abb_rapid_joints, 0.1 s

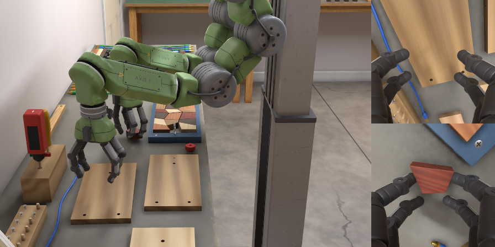R joints -29 -16 25 101 125 142 23, 357 -45 34, 0 0 -100, -65 76 0, 44, tips 19 -29 147, 18 31 146, -18 22 145, -18 -22 145. L joints 21 -32 66 75 54 -140 16, 396 318 90, 0 0 -100, -96 29 0, 65, tips 19 40 146, 18 -41 147, -18 -41 147, -18 41 147. Torso joints 802. Base. Camera 189 1386 679, -1 -92 -40, -100 1 0
T_ROB_R: MoveAbsJ [-28.7,-16.0,25.0,101.0,124.9,141.7,22.9], vmax, fine, tool0;
T_ROB_R: g_MoveTo 43.7;
T_ROB_R: Set_thumb [18.8,-28.8,147.1];
T_ROB_R: Set_index [18.4,30.9,146.4];
T_ROB_R: Set_middle [-18.4,21.7,144.9];
T_ROB_R: Set_ring [-18.4,-21.7,145.0];
T_ROB_L: MoveAbsJ [20.8,-31.8,66.1,74.7,53.8,-139.7,16.1], vmax, fine, tool0;
T_ROB_L: g_MoveTo 64.7;
T_ROB_L: Set_thumb [18.9,40.2,146.3];
T_ROB_L: Set_index [18.4,-40.5,146.9];
T_ROB_L: Set_middle [-18.4,-40.7,147.0];
T_ROB_L: Set_ring [-18.4,40.7,146.7];
Set_torso [801.8];
Set_base [0.0,0.0,0.0];

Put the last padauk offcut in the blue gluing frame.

T_ROB_R: MoveAbsJ [-28.8,-17.9,29.7,101.2,119.7,148.3,18.7], vmax, fine, tool0;
T_ROB_R: g_MoveTo 29.2;
T_ROB_R: Set_thumb [18.8,-24.8,146.1];
T_ROB_R: Set_index [18.4,23.9,145.4];
T_ROB_R: Set_middle [-18.4,23.7,145.9];
T_ROB_R: Set_ring [-18.4,-24.7,146.0];
T_ROB_L: g_MoveTo 64.6;
T_ROB_L: Set_thumb [18.9,40.4,146.3];
T_ROB_L: Set_middle [-18.4,-40.3,147.0];
T_ROB_L: Set_ring [-18.4,40.3,146.7];
Set_base [-0.1,-0.2,0.0];
